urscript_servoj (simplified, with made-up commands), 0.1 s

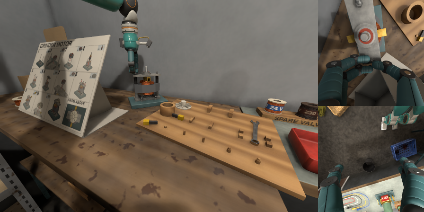R joints 78 110 -53 131 113 -88 -47, 304 -357 195, 0 0 -100, 0 100 0, 126, tips 0 -75 146, 12 74 147, -12 74 147. L joints 100 94 -94 87 -73 82 -117, 454 492 141, 0 0 -100, -63 -78 0, 0, tips 0 11 130, 12 -10 131, -12 -3 129. Torso joints 472. Base. Head 44 23. Camera 174 65 199, 66 65 -38, 70 -71 0
right: servoj([1.3657, 1.9274, -0.9314, 2.2883, 1.9684, -1.5396, -0.8155])
right: rq_move(0)
right: set_thumb([0.000, -0.075, 0.146])
right: set_index([0.012, 0.074, 0.147])
right: set_middle([-0.012, 0.074, 0.147])
left: servoj([1.7411, 1.6412, -1.6371, 1.5206, -1.2786, 1.4246, -2.0464])
left: rq_move(255)
left: set_thumb([0.000, 0.011, 0.130])
left: set_index([0.012, -0.010, 0.131])
left: set_middle([-0.012, -0.003, 0.129])
set_torso([0.472])
set_base([0.000, 0.000, 0.0000])
set_head([0.7752, 0.3950])

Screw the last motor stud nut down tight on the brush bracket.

right: servoj([1.3648, 1.9247, -0.9322, 2.2869, 1.9668, -1.5402, -0.8150])
left: servoj([1.7877, 1.6392, -1.6995, 1.5259, -1.2675, 1.4078, -1.6178])
left: rq_move(250)
left: set_thumb([0.000, 0.013, 0.130])
left: set_index([0.012, -0.011, 0.132])
left: set_middle([-0.012, -0.006, 0.130])
